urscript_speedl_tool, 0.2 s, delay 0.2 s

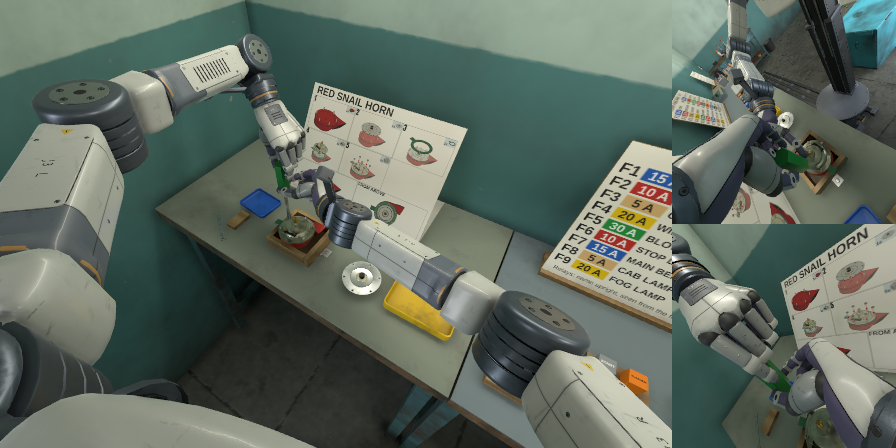R -115 480 554, -89 31 34, 36 0 93, 11, tips 15 28 124, 15 64 125, 7 45 63, -10 42 56, -22 42 51. L -119 437 555, 0 100 0, -60 0 80, 24, tips 15 -20 124, 15 -74 125, 6 -44 74, -10 -40 66, -21 -39 60. Base. Head 24 48. Camera 644, 0 74 67, 100 0 0

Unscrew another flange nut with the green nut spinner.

speedl(in_tool([0.000, 0.000, 0.000, 0.00, 0.00, 0.00]), a=5) # right
rq_move(255) # right
set_thumb([0.000, -0.025, 0.006]) # right
set_index([-0.003, 0.025, 0.010]) # right
set_middle([0.000, 0.000, 0.000]) # right
set_ring([0.000, 0.000, 0.000]) # right
set_little([0.000, 0.000, 0.000]) # right
speedl(in_tool([0.000, 0.000, 0.000, 0.00, 0.00, 0.00]), a=5) # left
rq_move(205) # left
set_thumb([0.003, -0.027, 0.000]) # left
set_index([0.000, 0.016, 0.000]) # left
set_middle([0.000, 0.000, 0.000]) # left
set_ring([0.000, 0.000, 0.000]) # left
set_little([0.000, 0.000, 0.000]) # left
set_base([0.000, 0.000, 0.00])
set_head([0.00, 0.00])
